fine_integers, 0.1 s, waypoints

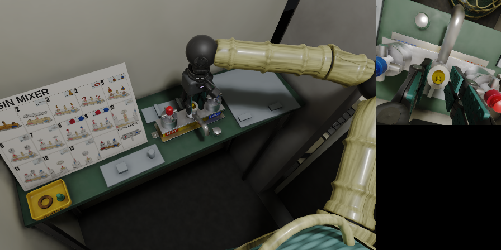R 652 -80 110, 0 0 -100, -19 98 0, 34. Base. Camera 147 155 832, 50 -22 -84, -29 -95 8
65218,-8013,10982,-3034,31226,15,3370,0,0,0

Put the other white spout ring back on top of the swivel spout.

65166,-8033,10736,-3198,31287,68,3360,-10,3,-3
